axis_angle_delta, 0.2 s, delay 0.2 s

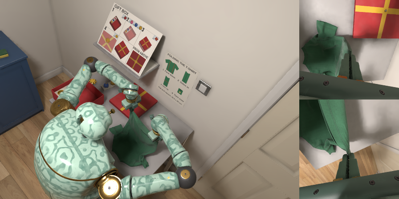R 472 -121 989, 15 0 -99, 99 1 15, 3. L 469 130 991, 15 0 -99, 99 0 15, 3. Base. Camera -83 -467 2097, 49 42 -77, 78 -60 16

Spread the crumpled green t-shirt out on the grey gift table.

right position: 4.3 0.2 -3.8; rotation: 0.10 0.99 0.01 3.5; gripper: 0.3
left position: 4.3 0.0 -3.8; rotation: -0.06 1.00 -0.01 3.6; gripper: 0.3
base: 0.0 0.0 0.0
